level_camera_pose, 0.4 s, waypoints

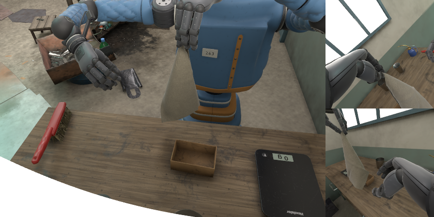R -164 441 590, 71 70 -5, 10 -17 -98, 42, tips 17 18 123, 26 76 124, 6 76 125, -15 76 121. L 39 285 505, -22 93 -30, 53 37 76, 0, tips 17 -39 124, 24 -51 125, 6 -47 125, -13 -48 121. Camera 1478, -3 71 71, 100 4 0
R459610398571570495510483402042t500500500i500500500m500500500r500500500 L510571376478593470553537576000t500500500i500500500m500500500r500500500

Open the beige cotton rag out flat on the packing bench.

R459610397571570495510483402043t500499501 Lt502478491i499514494m500506497
